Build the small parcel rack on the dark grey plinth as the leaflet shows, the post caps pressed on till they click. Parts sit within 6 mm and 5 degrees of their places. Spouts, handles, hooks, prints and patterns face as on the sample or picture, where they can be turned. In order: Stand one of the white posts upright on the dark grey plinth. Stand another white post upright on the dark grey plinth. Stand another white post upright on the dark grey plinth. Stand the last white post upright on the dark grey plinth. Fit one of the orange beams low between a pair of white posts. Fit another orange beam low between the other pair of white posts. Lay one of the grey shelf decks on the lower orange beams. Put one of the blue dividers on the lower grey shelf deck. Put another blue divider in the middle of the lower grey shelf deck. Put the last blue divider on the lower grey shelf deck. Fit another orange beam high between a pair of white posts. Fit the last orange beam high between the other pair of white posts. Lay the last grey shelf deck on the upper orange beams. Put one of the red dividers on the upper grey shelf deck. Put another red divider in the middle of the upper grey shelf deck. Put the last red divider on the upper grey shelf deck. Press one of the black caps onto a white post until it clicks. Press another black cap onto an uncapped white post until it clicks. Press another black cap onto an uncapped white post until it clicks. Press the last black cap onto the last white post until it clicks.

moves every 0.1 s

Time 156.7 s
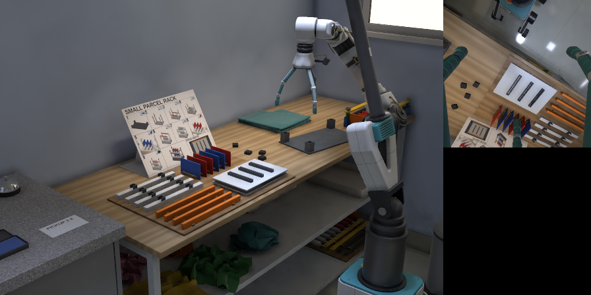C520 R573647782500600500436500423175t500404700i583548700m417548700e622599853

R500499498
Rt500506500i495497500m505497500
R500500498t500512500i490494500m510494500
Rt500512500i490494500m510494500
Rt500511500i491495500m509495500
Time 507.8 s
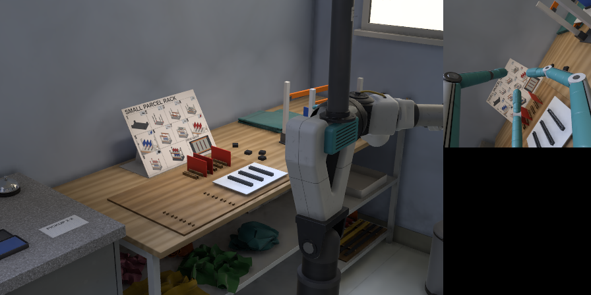C520 R584657780438504578503600497037t500474699i521512698m479512698e683618658

R481510503489483489500t500511497i487493496m513492496e498490517
R480510503489482488500t500501500i499500500m500500501
R480511503489482488500t500498501i503502501m498502501
R479511503490482488500
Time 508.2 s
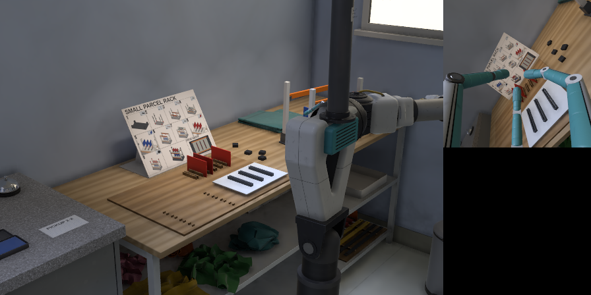C520 R577662780425522563517598487032t500477699i519511699m481511699e682614665

R478511502491482487500
R478511503492482486500
R478511503492482486500
R477512503492482485500
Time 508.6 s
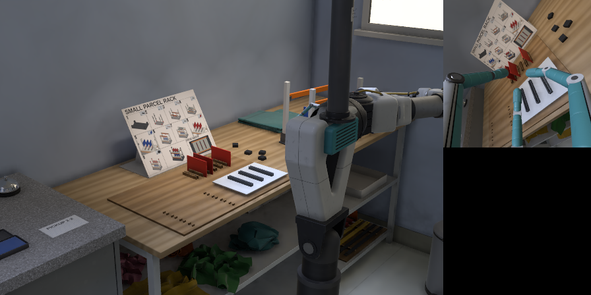C520 R570668780419539543535592483034t500476700i520512699m480512699e679613676

R477512503493482485500
R477512503494482485500
R477513503496482484500
R476513502497482484500
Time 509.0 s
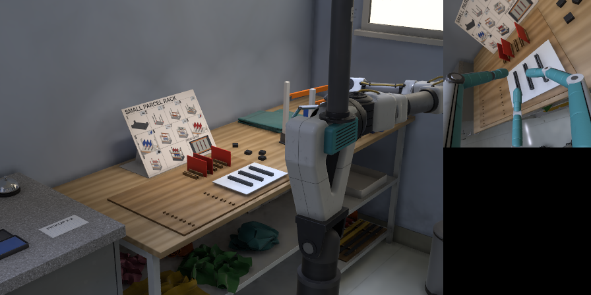C520 R562674780420556522554583486034t500476700i520512699m480512699e672612690

R476513502497482484500
R475513502498482484500
R476513502499482484500
R475514501500482484500
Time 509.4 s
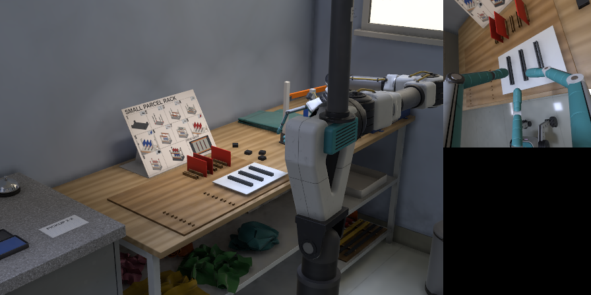C520 R555680780429570504570571497034t500476700i520512699m480512699e661612704

R475514501500482484500
R475514500501482483500
R475514500502483484500
R475515500503483484500
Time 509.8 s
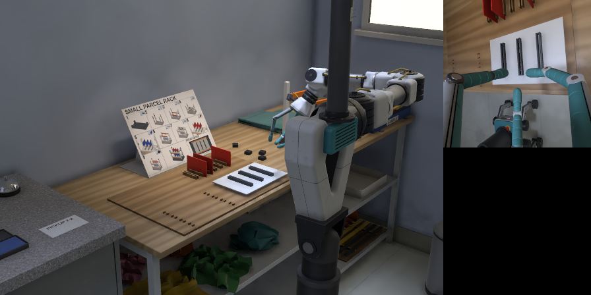C520 R548686780444582491581557514034t500476700i520512699m480512699e648613717

R476515499504482484500
R475516499505482484500
R475516499506482485500
R475517498507482485500
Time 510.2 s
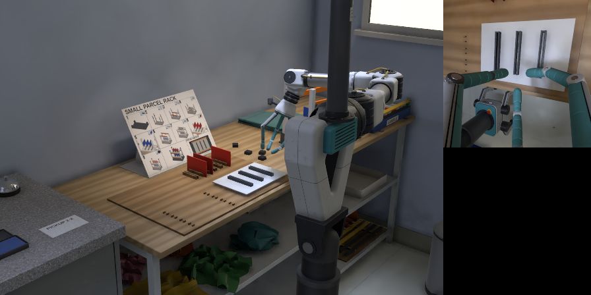C520 R541692780460591485585542531034t500476700i520512699m480512699e633614726

R475517498508482486500
R475518498508482486500
R475519498509482486500
R475521497509482487500e458504513
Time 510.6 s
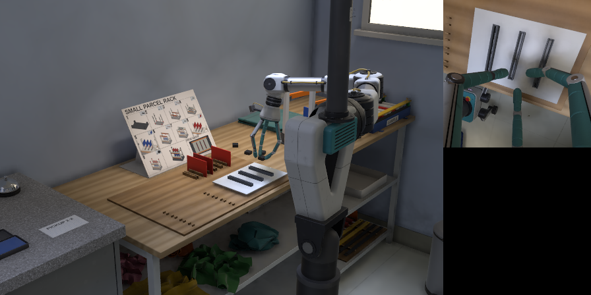C520 R533700780481597488581522555034t500476700i520512699m480512699e619616732

R475522497510482487500
R478524497510484489500
R480526497510485490500
R487525497507490493500
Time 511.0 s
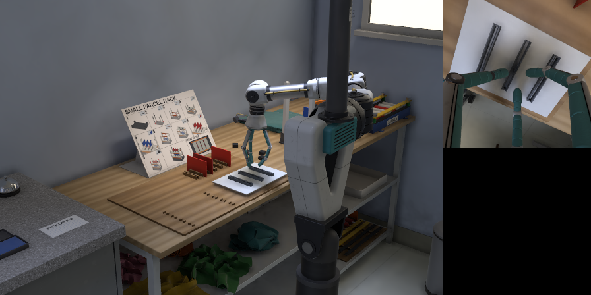C520 R527708781497600496570505571034t500476700i520512699m480512699e607618735

R493522497504494496500
R498515498502498499500
hold
hold
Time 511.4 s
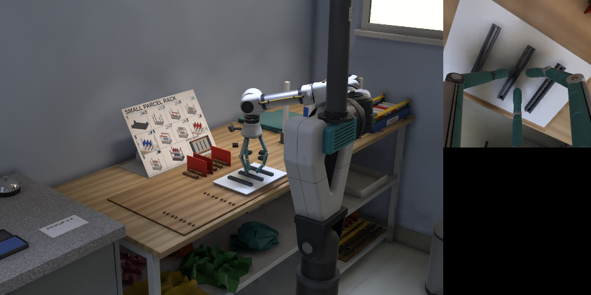C520 R525714781500600500566500575034t500476700i520512699m480512699e603620736

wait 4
R501498498
hold
hold
hold
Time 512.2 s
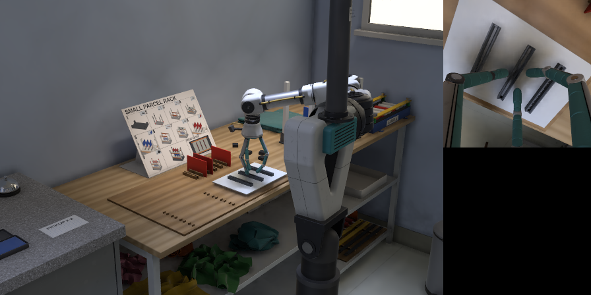C520 R525715780500600500567500575034t500476700i520512699m480512699e604620736

R500499498
R501500498
R501502497
R502503497
R501504497
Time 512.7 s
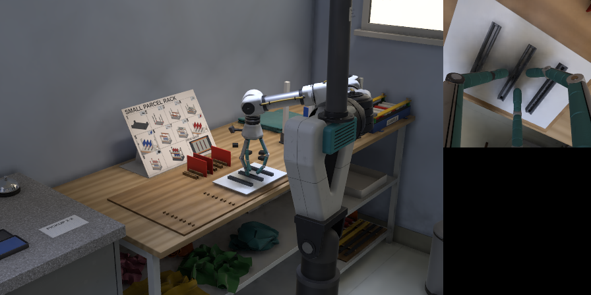C520 R525716780500600500567500575034t500476700i520512699m480512699e604621736

R501505498
R500505499
R500505499
R500504499
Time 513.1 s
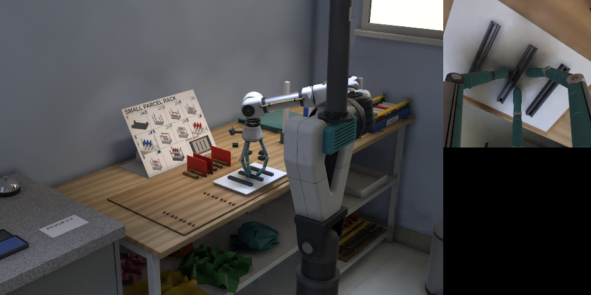C520 R525718780500600500567500575034t500476700i520512699m480512699e604621736

R500504498
R500504499
R500504499
R500498499
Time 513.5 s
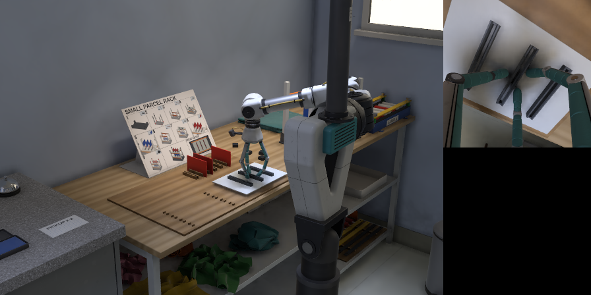C520 R525719780500600500567500575034t500477700i520512699m480512699e603622736

hold
Rm499500500
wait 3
Rt500501500
Rt500507500i495497500m505497500
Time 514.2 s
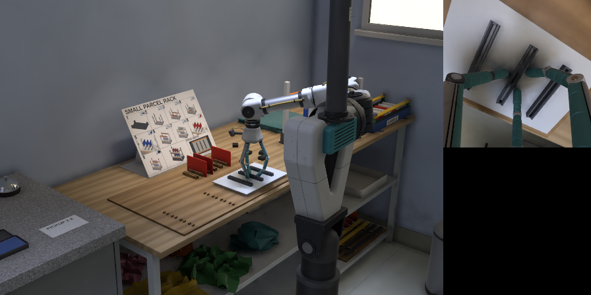C520 R525719780500600500567500575034t500477700i520512699m479512699e603622736

Rt500512500i490494500m510494500
Rt500511500i490494500m510494500
Rt500500499i496497500m504498500
Rt500504498
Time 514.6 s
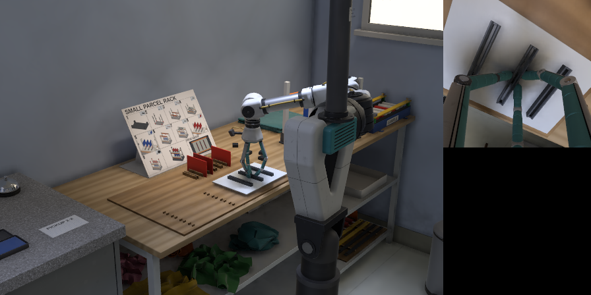C520 R525719780500600500567500575017t500484700i512508700m488508700e603622736

Rt500514495i487491494m512491494
R500499498t500524492i476485489m523485489
Rt500530488i471481484m529481485
Ri479480488m521481488
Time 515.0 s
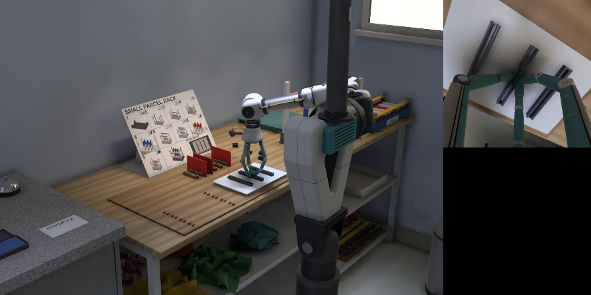C520 R525719780500600500567500575007t500486699i504507697m495507697e603622736

Ri480480488m520480488
Rt500527489i481479488m519479488
Ri481478488
Ri482478488m518478488
hold
R500496498
R501490498i483477488m517478488
R500480498
R500462499i484477489m516477489
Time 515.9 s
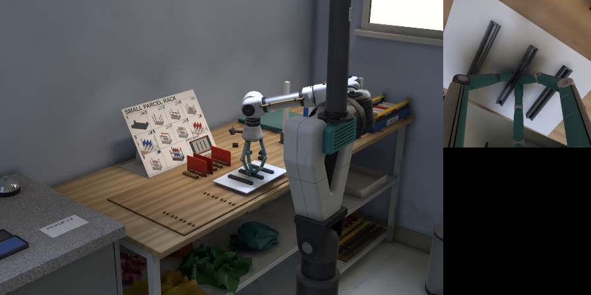C520 R526716780500600500567500575007t500485699i504506697m495506697e604621736

R499446498
R500433498
R500427498t500530488i486477489m515478490e504479500
R500425498e502478500
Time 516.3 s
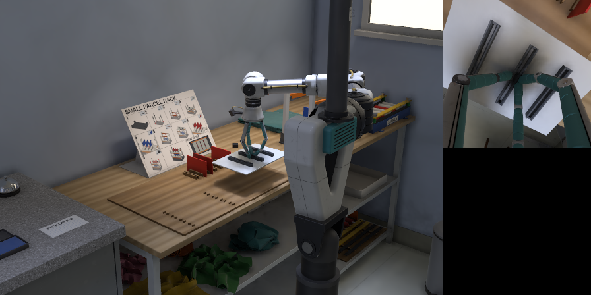C520 R525695780500600500567500575007t500485699i504506697m495506697e607616735

R500425498e500478500
R499425497i487477490m513477490e495480501
R500425498e494479501
R500425498i488476490m512477490e491477500
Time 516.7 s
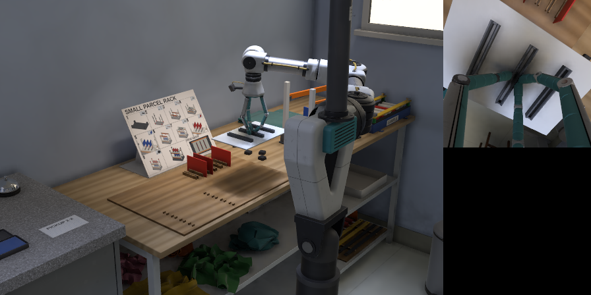C520 R525670780500600500567500575007t500485699i504505697m495505697e606609736

R500426498
R500428498i489476490
R500434497m511477491
R500448498i490476491
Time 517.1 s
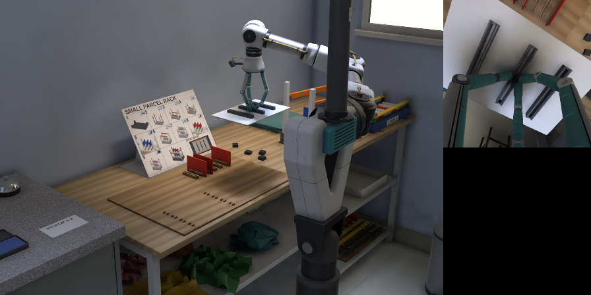C520 R525647780500600500567500575007t500484699i504505697m495505697e603601735

R500463498
R500479498
hold
hold
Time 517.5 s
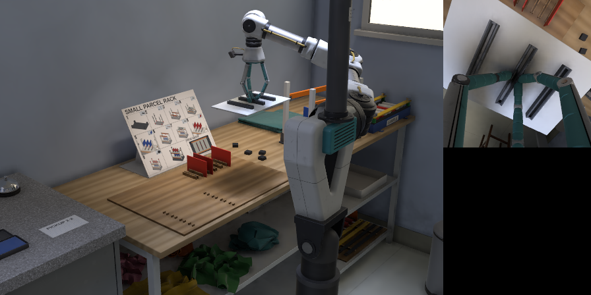C520 R525641780500600500567500575007t500484699i505505697m495505697e601598735

hold
hold
B500498500
B502492500
B504483500
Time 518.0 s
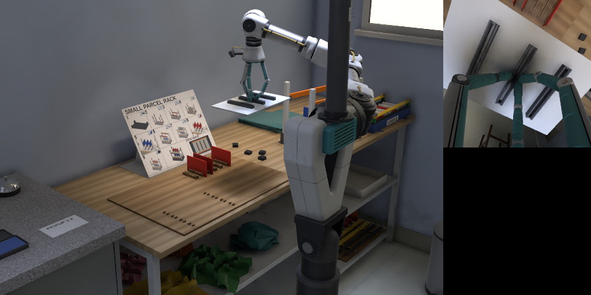C520 R525640781500600500566500575007t500484699i505505697m495505697e601598736

B505474500
B506466500
Rt500531487m510477491 B508459500
B509453500
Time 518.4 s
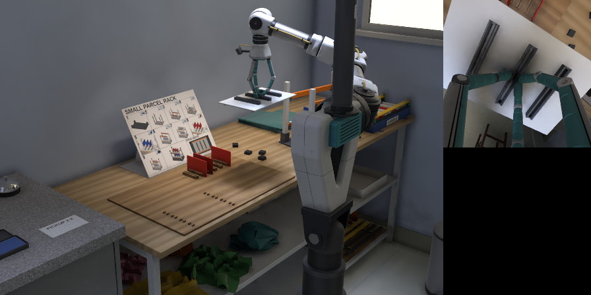C520 R534641795500600500567500575007t500484699i505505697m495505697e608598749

B510448500
B511444500
B512440500
B513438500
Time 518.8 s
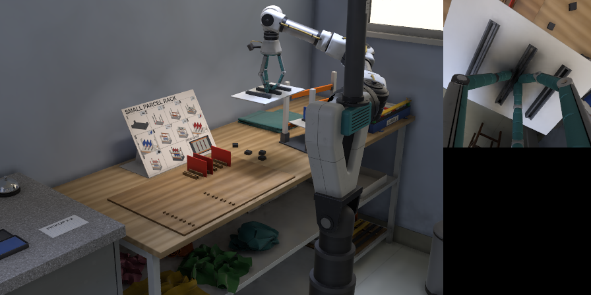C520 R544641815500600500567500575007t500484699i505505697m495505697e620598770

B513437500
B513437500
B512437500
B512440500
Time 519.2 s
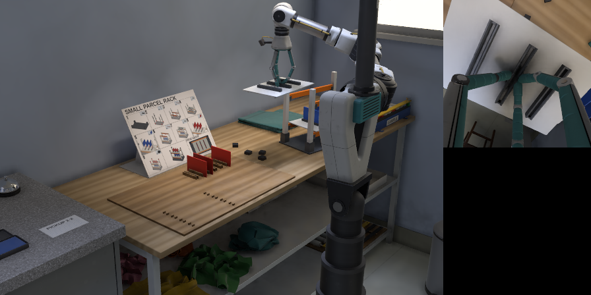C520 R559641843500600500567500575007t500484699i505505697m495505697e632598795

B511443500
B510448499
B509453499
B508460500
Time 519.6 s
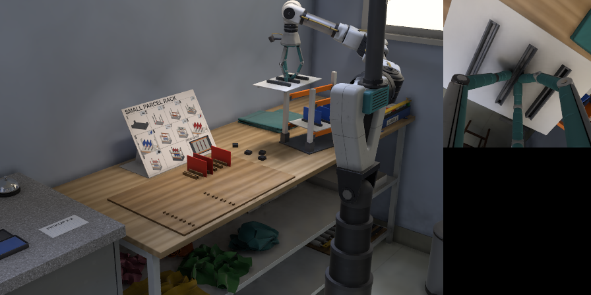C520 R570641863500600500567500574007t500484699i505505697m495505697e643598816

Rt500532486i491477491 B507467500
B505475500
B503483500
B501491500
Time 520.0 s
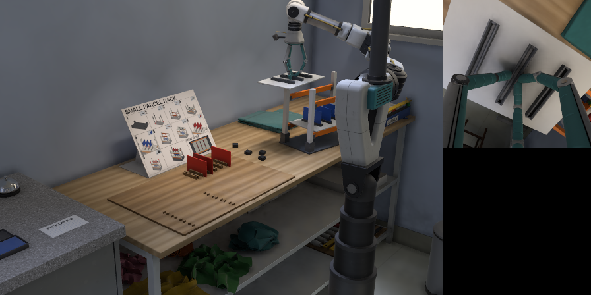C520 R574641871500600500567500575007t500484699i505505697m495505697e649598826

hold
hold
hold
hold
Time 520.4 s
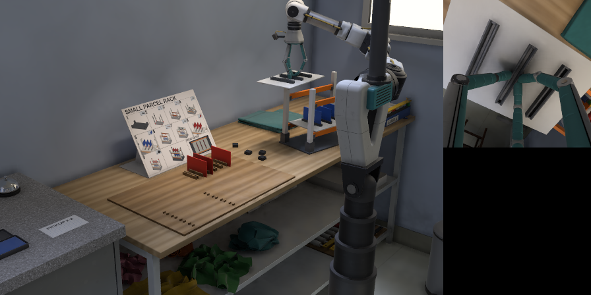C520 R573640870500600500567500575007t500484699i505505697m495505697e649598826

hold
hold
hold
hold
